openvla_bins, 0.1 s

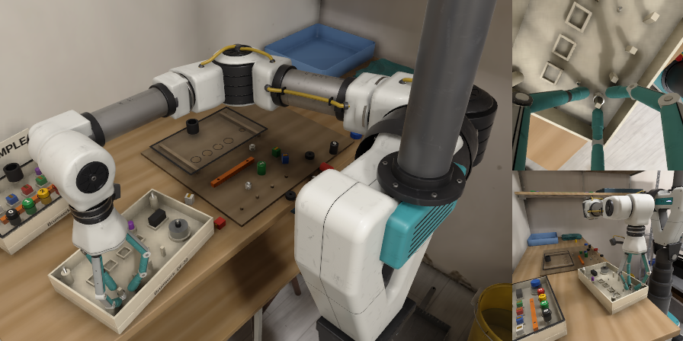R -245 217 786, 0 77 64, 85 34 -40, 25, tips 0 -19 200, 16 9 199, -17 10 199. Base. Camera 711, 0 -77 -64

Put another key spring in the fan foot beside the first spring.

133 115 129 128 128 128 37 128 128 128 128 128 128 128 128 128 128 128 128
